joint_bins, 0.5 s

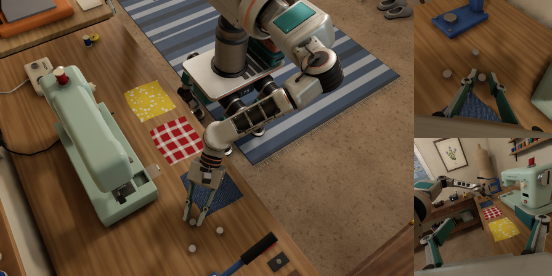R joints 44 32 -15 137 -109 72 -29, 466 -46 268, 17 98 -12, 98 -18 -10, 144. L joints -31 110 21 98 -144 51 70, 669 676 34, 57 40 -72, 57 -82 0, 32. Torso joints 172. Camera 838 980 1014, -31 -45 -84, -84 55 2

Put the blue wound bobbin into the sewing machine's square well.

128 128 128 128 128 128 128 255 124 130 129 126 128 125 130 56 128
